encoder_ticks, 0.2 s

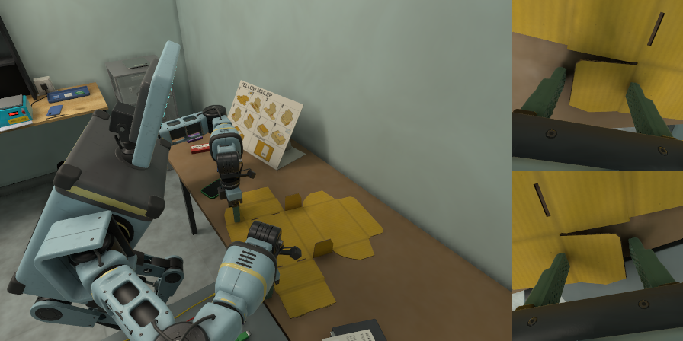R joints 133 58 -96 118 96 -83 49, 473 -252 20, -1 9 -100, 16 -98 -9, 70. L joints 130 27 -92 119 91 -83 101, 425 49 19, 2 -9 -100, 15 -98 9, 70. Torso joints 245. Base. Camera 386 -755 783, 12 80 -59, 98 -17 -3
3560,2710,952,3385,3136,1100,2610,70,3523,2354,1001,3400,3079,1104,3196,70,245,0,0,2048

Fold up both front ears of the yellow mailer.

3556,2700,952,3387,3132,1104,2622,70,3519,2339,1000,3389,3076,1105,3199,70,245,0,0,2048
